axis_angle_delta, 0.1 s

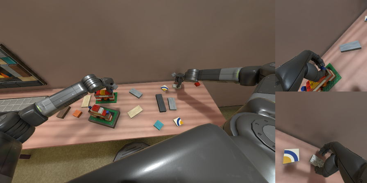R 439 -508 55, 1 0 -100, 88 -47 0, 43, tips 15 17 124, 23 76 126, 7 76 125, -10 40 66, -21 39 60. L 506 4 120, 3 -1 -100, -87 49 -3, 8, tips 14 -35 123, 23 -58 125, 6 -59 125, -10 -43 56, -22 -42 51. Base. Head -20 54. Camera 61 -28 665, 55 -20 -81, -34 -94 0

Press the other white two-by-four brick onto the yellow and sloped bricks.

right position: 0.0 -1.0 -0.5; rotation: 0.54 0.15 -0.83 0.3; thumb: 0.0 0.0 0.0; index: 0.0 0.0 0.0; middle: 0.0 -0.1 0.0; ring: 0.0 0.0 0.0; little: 0.0 0.1 -0.1
left position: 0.0 0.0 0.0; gripper: 0.0; thumb: 0.0 -0.6 -0.2; index: -0.1 0.3 -0.1; middle: 0.0 0.3 -0.1; ring: 0.0 0.0 0.0; little: 0.0 0.0 0.0
base: 0.0 0.0 0.0
